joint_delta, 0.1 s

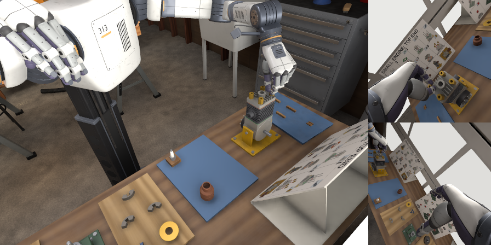R joints 51 117 2 129 -59 86 -145, 291 -345 495, 0 0 -100, 100 0 0, 96, tips 15 -12 123, 21 106 124, 4 106 125, -13 107 122, -28 104 102. L joints 74 35 -68 91 75 -66 2, 613 84 220, 1 2 -100, -64 77 1, 0, tips 18 -37 123, 17 -56 124, 7 -45 63, -10 -42 56, -22 -42 51. Torso joints 801. Base. Camera 659 -577 668, -37 65 -67, 91 41 -10

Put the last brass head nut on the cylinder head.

R495500502499499498500500 L500459531371679439136500t499492498i501507498m500501501r500500500l500500501 B500500500
